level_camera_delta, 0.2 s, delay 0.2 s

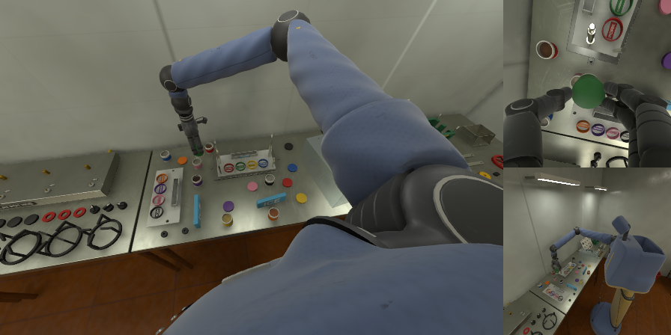R -289 680 666, -1 100 1, 37 2 -93, 50, tips 0 -36 176, 15 36 178, -15 37 178. Base. Head -30 52. Camera 887, 0 79 61, 100 0 0

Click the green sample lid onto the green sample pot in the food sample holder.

R592487463499509499485t500514497i500489498m500489498 B500500500 E501500
